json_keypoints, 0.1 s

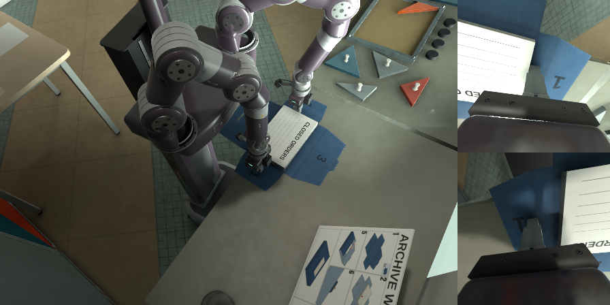R 233 -34 14, 0 0 -100, 12 99 0, 0. L 263 270 14, 0 -1 -100, 11 99 -1, 0. Base. Camera 465 -473 1029, -31 38 -87, 88 47 -11
{"right": {"points": [233.0, -34.2, 133.8, 232.0, -44.3, 13.8, 234.3, -24.5, 13.8]}, "left": {"points": [262.8, 270.8, 133.9, 263.9, 279.9, 13.8, 261.8, 260.0, 13.9]}, "base": [0.0, 0.0, 0.000]}

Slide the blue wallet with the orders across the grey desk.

{"right": {"points": [234.9, -45.1, 131.3, 233.6, -55.3, 11.3, 236.2, -35.5, 11.3]}, "left": {"points": [271.5, 259.5, 131.0, 271.7, 269.2, 11.0, 269.3, 249.3, 11.1]}, "base": [-3.6, 4.7, 0.017]}
